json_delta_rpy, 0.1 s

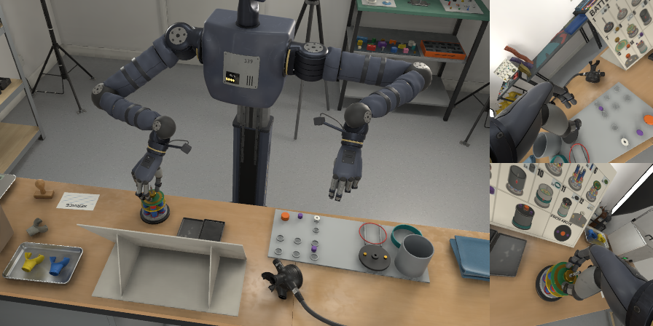R 489 -188 101, 0 0 -100, 96 -29 0, 30, tips 15 24 124, 24 69 126, 6 69 125, -9 39 63, -22 39 58. L 441 380 234, 0 0 -100, -100 0 0, 31, tips 15 -24 125, 24 -70 126, 6 -70 125, -10 -40 66, -21 -39 59. Base. Camera 1375 335 1112, -73 -18 -66, -26 96 3

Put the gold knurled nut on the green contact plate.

{"right": {"position": {"x": -0.7, "y": 0.6, "z": -0.3}, "rotation": {"roll": -0.2, "pitch": 0.0, "yaw": 11.9}}}
